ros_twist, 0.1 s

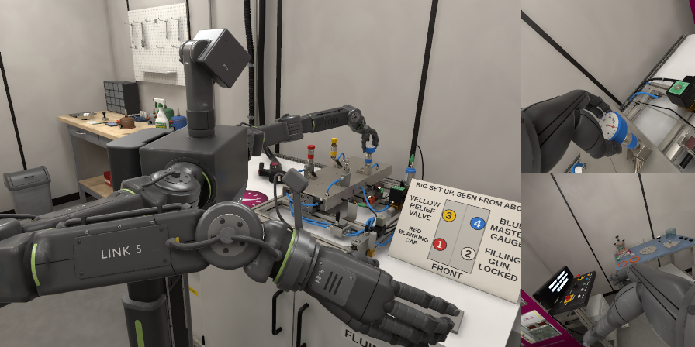R 452 -414 403, 67 61 -42, 67 -74 0, 81, tips 13 -10 103, 18 89 104, 3 90 105, -11 90 102, -24 88 86. L 494 775 252, 13 13 -98, -67 -72 -18, 41, tips 8 -11 104, 20 -64 105, 2 -64 105, -9 -36 47, -19 -35 43. Base. Camera 370 -769 650, -21 92 -33, 97 23 0

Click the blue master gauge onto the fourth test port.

right_twist: {linear: {x: -0.005, y: -0.002, z: 0.001}, angular: {x: 0.00, y: 0.00, z: 0.00}}
right_gripper: {position: 0.081}
right_thumb: {thumb_x: 0.000, thumb_y: 0.000, thumb_z: 0.000}
right_index: {index_x: 0.000, index_y: 0.000, index_z: 0.000}
right_middle: {middle_x: 0.000, middle_y: 0.000, middle_z: 0.000}
right_ring: {ring_x: 0.000, ring_y: 0.000, ring_z: 0.000}
right_little: {little_x: 0.000, little_y: 0.000, little_z: 0.000}
left_twist: {linear: {x: -0.004, y: -0.002, z: 0.003}, angular: {x: 0.00, y: 0.00, z: 0.00}}
left_gripper: {position: 0.025}
left_thumb: {thumb_x: 0.013, thumb_y: 0.004, thumb_z: 0.001}
left_index: {index_x: 0.000, index_y: 0.000, index_z: 0.000}
left_middle: {middle_x: 0.000, middle_y: 0.000, middle_z: 0.000}
left_ring: {ring_x: 0.000, ring_y: 0.000, ring_z: 0.000}
left_little: {little_x: -0.003, little_y: 0.000, little_z: -0.012}
cmd_vel: {linear: {x: 0.000, y: 0.000}, angular: {z: 0.00}}
